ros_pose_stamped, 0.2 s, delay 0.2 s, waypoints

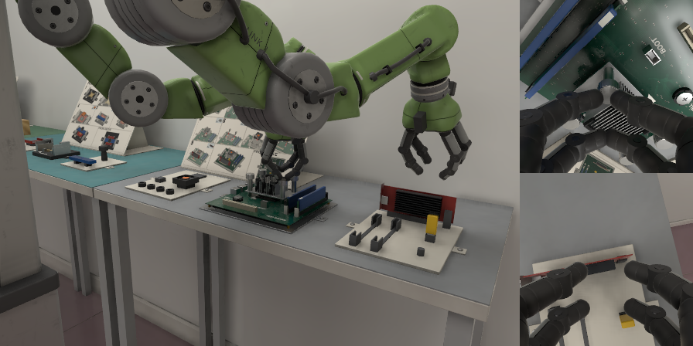R 568 -337 1020, 42 -7 -90, -17 -99 0, 30, tips 18 -23 147, 18 23 147, -18 23 147, -18 -23 147. L 524 -21 966, 19 19 -96, -72 69 -1, 5, tips 18 10 144, 18 -10 144, -18 -5 142, -18 6 142. Base. Camera -232 -488 1192, 79 56 -25, 58 -82 1
right_pose: {position: {x: 0.5684, y: -0.3371, z: 1.0201}, orientation: {x: 0.972, y: -0.083, z: 0.217, w: 0.018}}
right_gripper: {position: 0.0296}
right_thumb: {thumb_x: 0.0184, thumb_y: -0.0226, thumb_z: 0.1465}
right_index: {index_x: 0.0184, index_y: 0.0229, index_z: 0.1468}
right_middle: {middle_x: -0.0184, middle_y: 0.0231, middle_z: 0.1469}
right_ring: {ring_x: -0.0184, ring_y: -0.0232, ring_z: 0.1468}
left_pose: {position: {x: 0.5238, y: -0.0207, z: 0.9657}, orientation: {x: -0.388, y: 0.912, z: 0.049, w: 0.123}}
left_gripper: {position: 0.0047}
left_thumb: {thumb_x: 0.0184, thumb_y: 0.0103, thumb_z: 0.1436}
left_index: {index_x: 0.0184, index_y: -0.0105, index_z: 0.1444}
left_middle: {middle_x: -0.0184, middle_y: -0.0053, middle_z: 0.1423}
left_ring: {ring_x: -0.0184, ring_y: 0.0060, ring_z: 0.1424}
base: {forward: 0.0000, left: 0.0000, turn_left: 0.000}

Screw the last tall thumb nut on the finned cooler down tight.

right_pose: {position: {x: 0.5688, y: -0.3374, z: 1.0200}, orientation: {x: 0.972, y: -0.090, z: 0.215, w: 0.018}}
right_gripper: {position: 0.0299}
right_thumb: {thumb_x: 0.0184, thumb_y: -0.0233, thumb_z: 0.1464}
right_index: {index_x: 0.0184, index_y: 0.0236, index_z: 0.1472}
right_middle: {middle_x: -0.0184, middle_y: 0.0235, middle_z: 0.1470}
right_ring: {ring_x: -0.0184, ring_y: -0.0236, ring_z: 0.1469}
left_pose: {position: {x: 0.5226, y: -0.0202, z: 0.9621}, orientation: {x: -0.382, y: 0.915, z: 0.049, w: 0.122}}
left_gripper: {position: 0.0331}
left_thumb: {thumb_x: 0.0183, thumb_y: 0.0260, thumb_z: 0.1474}
left_index: {index_x: 0.0184, index_y: -0.0235, index_z: 0.1472}
left_middle: {middle_x: -0.0184, middle_y: -0.0209, middle_z: 0.1463}
left_ring: {ring_x: -0.0184, ring_y: 0.0207, ring_z: 0.1465}
base: {forward: 0.0000, left: 0.0001, turn_left: 0.000}
